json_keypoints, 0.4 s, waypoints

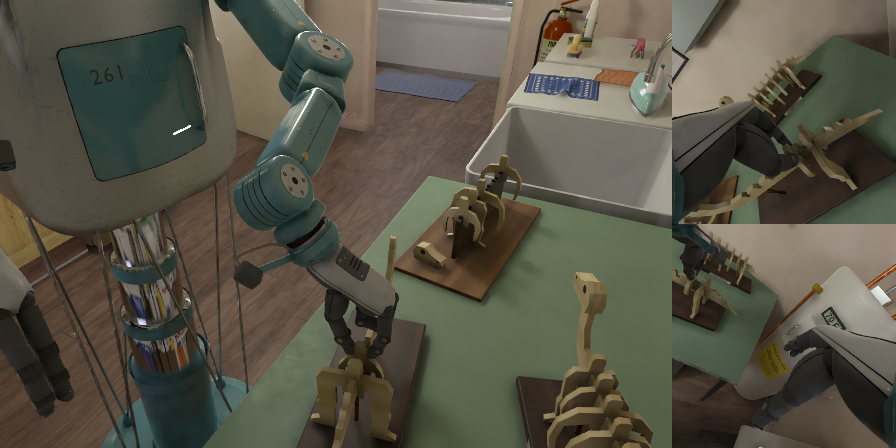R 401 -315 1098, 0 0 -100, 100 0 0, 96, tips 15 -12 123, 21 106 124, 4 106 125. L 552 -14 977, 2 1 -100, -90 -42 -2, 4, tips 16 -33 124, 16 -59 125, 7 -45 63. Base. Camera 825 -382 1446, -55 64 -53, 76 65 0
{"right": {"points": [400.7, -314.7, 1217.8, 342.7, -314.8, 1097.8, 458.7, -314.7, 1097.9], "thumb": [15.0, -12.0, 123.1], "index": [21.2, 105.6, 124.3], "middle": [4.0, 106.3, 125.3]}, "left": {"points": [549.7, -14.7, 1097.0, 541.5, -19.1, 976.8, 563.2, -8.9, 977.3], "thumb": [16.1, -33.0, 123.5], "index": [15.9, -58.6, 125.1], "middle": [6.9, -45.3, 62.8]}, "base": [0.0, 0.0, 0.000]}

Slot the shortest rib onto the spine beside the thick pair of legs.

{"right": {"points": [401.0, -314.7, 1217.9, 343.0, -314.8, 1097.9, 459.0, -314.7, 1097.9]}, "left": {"points": [549.0, -13.7, 1093.8, 542.4, -17.3, 973.7, 560.5, -8.7, 974.1], "thumb": [17.1, -38.0, 121.5], "index": [16.9, -52.6, 123.1], "middle": [6.9, -45.4, 62.8]}}
